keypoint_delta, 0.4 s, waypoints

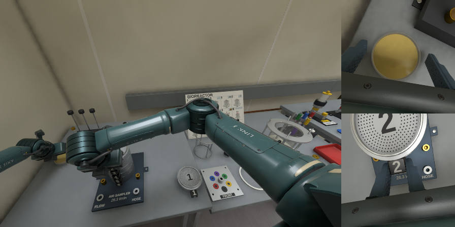R -211 418 272, -7 92 37, 98 0 18, 25. L -560 540 427, -20 83 51, 92 -1 38, 100. Base. Camera 571, 0 56 83, 100 0 0

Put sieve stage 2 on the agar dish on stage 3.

R500502499510500504490499500 L499509499500499501500499501 B500500500
